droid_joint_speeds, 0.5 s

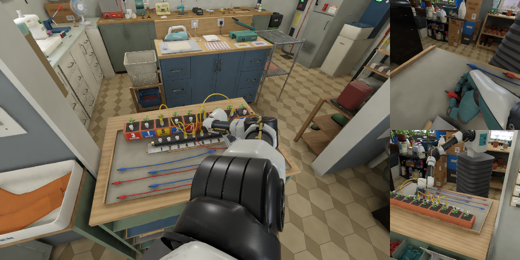R joints -23 63 64 65 -99 -148, 20 -686 10, -32 -37 -87, -69 72 -6, 10, tips 19 29 107, 18 63 108, 6 44 66, -10 41 59, -22 41 53. Torso joints 438. Base. Head -66 45. Camera 22 -82 703, 28 -64 -71, -92 -40 0

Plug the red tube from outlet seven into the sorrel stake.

[0.03, -0.03, -0.03, -0.04, 0.00, -0.02, 0.92, -0.002, 0.000, 0.000, 0.000, 0.000, 0.000, 0.000, -0.001, 0.004, 0.000, 0.001, 0.005, 0.002, -0.005, 0.006, 0.000, 0.000, 0.000, 0.000, 0.00, 0.00]
